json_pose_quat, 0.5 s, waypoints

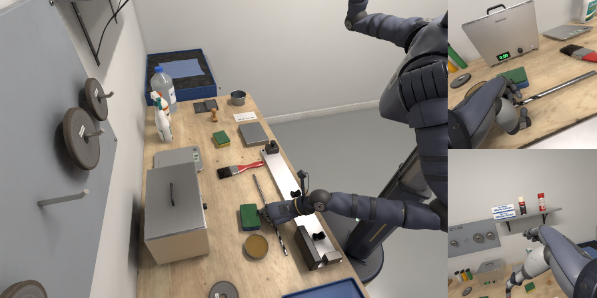R 438 -86 705, 1 85 -52, 89 23 39, 96, tips 15 -12 123, 21 106 124, 4 106 125, -13 107 122, -28 104 102. L 339 453 -1, 34 -18 -92, -70 -70 -12, 12, tips 17 -28 106, 17 -66 108, 6 -44 74, -10 -40 66, -21 -39 60. Camera 209 933 792, 41 -60 -69, -84 -54 -3
{"right": {"position": [0.438, -0.086, 0.705], "rotation": [0.251, -0.459, -0.742, -0.419], "gripper": 0.096, "thumb": [0.015, -0.012, 0.123], "index": [0.021, 0.106, 0.124], "middle": [0.004, 0.106, 0.125], "ring": [-0.013, 0.107, 0.122], "little": [-0.028, 0.104, 0.102]}, "left": {"position": [0.339, 0.453, -0.001], "rotation": [0.016, 0.902, -0.386, 0.193], "gripper": 0.012, "thumb": [0.017, -0.028, 0.106], "index": [0.017, -0.066, 0.108], "middle": [0.006, -0.044, 0.074], "ring": [-0.010, -0.040, 0.066], "little": [-0.021, -0.039, 0.060]}}

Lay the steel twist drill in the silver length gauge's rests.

{"right": {"position": [0.439, -0.086, 0.705]}, "left": {"position": [0.340, 0.453, -0.003], "rotation": [0.016, 0.902, -0.385, 0.193], "gripper": 0.005, "thumb": [0.018, -0.033, 0.107], "index": [0.018, -0.061, 0.108]}}
